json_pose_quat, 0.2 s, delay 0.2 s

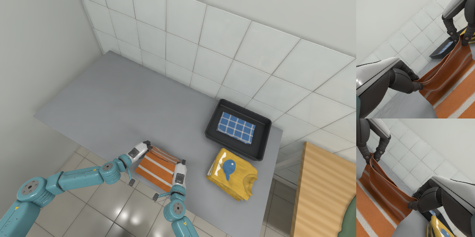R 745 -85 888, 55 12 -83, 81 19 56, 0, tips 16 37 126, 21 51 126, 4 47 125. L 748 91 888, 55 -13 -83, -81 18 -56, 0, tips 16 -39 125, 20 -51 126, 4 -46 125. Base. Camera 555 -103 1692, 45 16 -88, 45 -89 7
{"right": {"position": [0.745, -0.085, 0.888], "rotation": [0.184, 0.595, 0.748, 0.228], "gripper": 0.000, "thumb": [0.016, 0.037, 0.126], "index": [0.021, 0.051, 0.126], "middle": [0.004, 0.047, 0.125]}, "left": {"position": [0.748, 0.091, 0.888], "rotation": [0.180, -0.597, 0.746, -0.232], "gripper": 0.000, "thumb": [0.016, -0.039, 0.125], "index": [0.020, -0.051, 0.126], "middle": [0.004, -0.046, 0.125]}, "base": [0.000, 0.000, 0.000]}

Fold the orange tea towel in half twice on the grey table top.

{"right": {"position": [0.721, -0.083, 0.868], "rotation": [0.203, 0.589, 0.740, 0.252], "thumb": [0.016, 0.051, 0.121], "index": [0.020, 0.042, 0.123], "middle": [0.004, 0.045, 0.124]}, "left": {"position": [0.724, 0.091, 0.867], "rotation": [0.199, -0.591, 0.738, -0.256], "thumb": [0.018, -0.060, 0.116], "index": [0.020, -0.035, 0.119], "middle": [0.004, -0.041, 0.122]}}
